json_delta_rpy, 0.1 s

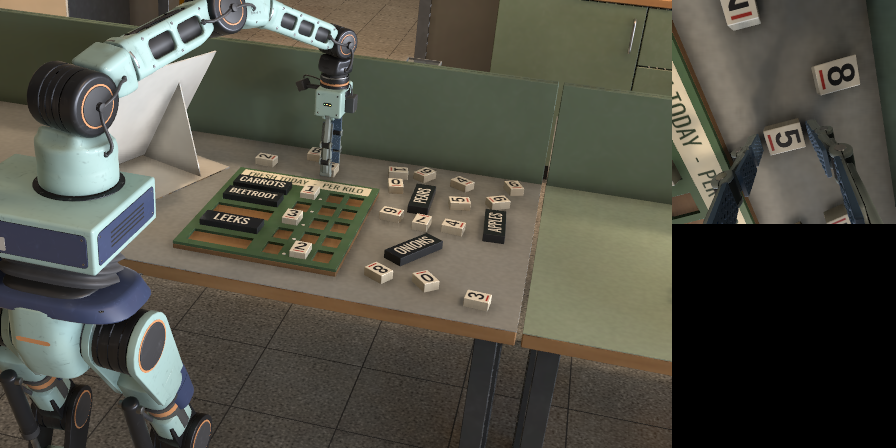R 660 -268 28, 0 0 -100, 100 -2 0, 58. Base. Camera -1235 -748 850, 87 21 -45, 26 -96 6

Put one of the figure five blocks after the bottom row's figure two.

{"arm": {"grip": 0.13}}
